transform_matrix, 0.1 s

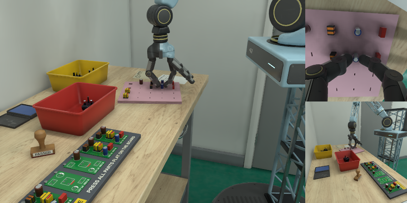R 495 -181 40, -5 0 -100, -100 2 5, 11, tips 0 -19 176, 30 125 157, 0 15 179, -30 125 157. Camera 507 962 431, 2 -92 -39, -100 -2 0
matrix: -0.017 -0.999 -0.049 0.495 -1.000 0.017 -0.003 -0.181 0.004 0.049 -0.999 0.040; gripper: 0.011; thumb: 0.000 -0.019 0.176; index: 0.030 0.125 0.157; middle: 0.000 0.015 0.179; ring: -0.030 0.125 0.157

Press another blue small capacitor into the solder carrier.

gripper: 0.000; thumb: 0.000 -0.014 0.176; index: 0.030 0.124 0.158; middle: 0.000 0.010 0.178
